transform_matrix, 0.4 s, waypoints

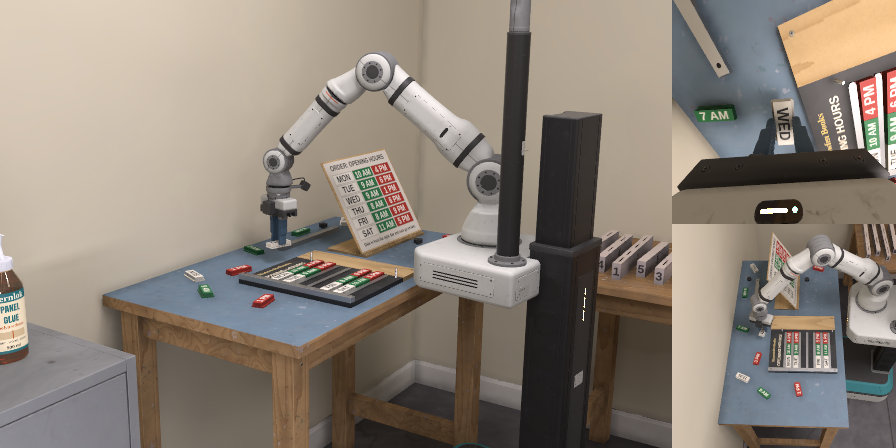R 604 218 66, 1 1 -100, -99 15 -1, 23. Base. Camera -1015 1860 669, 63 -74 -24, -76 -65 0
matrix: -0.155 -0.988 0.008 0.604 -0.988 0.155 0.009 0.218 -0.010 -0.006 -1.000 0.066; gripper: 0.023
base: 0.000 0.000 0.000

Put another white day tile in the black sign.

matrix: -0.789 -0.614 0.006 0.547 -0.614 0.789 0.002 0.195 -0.006 -0.002 -1.000 0.071; gripper: 0.000
